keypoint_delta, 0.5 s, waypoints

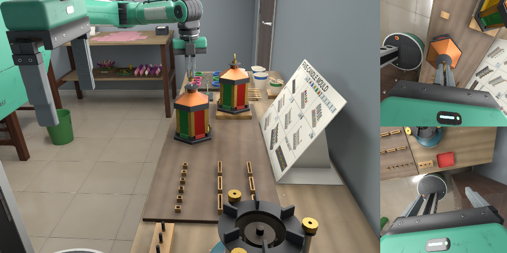R -164 141 376, 0 100 0, -7 0 -100, 110. L -8 319 1032, 1 100 0, 100 -1 4, 4. Base. Camera 575, -2 45 89, 100 3 0

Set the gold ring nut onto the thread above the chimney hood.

R500500500 L500501501495501501504501501 B500500500
